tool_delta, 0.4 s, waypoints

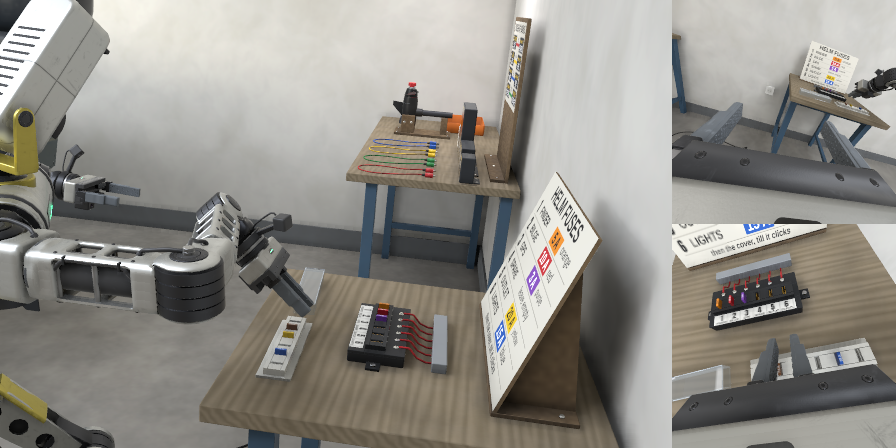R -20 499 1129, 72 69 -9, -13 0 -99, 18. L -457 467 1608, 99 7 -14, -13 -8 -99, 110. Base. Camera 572, 2 30 95, 100 -7 0

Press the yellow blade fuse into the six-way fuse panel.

R470512497500499500500 L500500500 B500500500
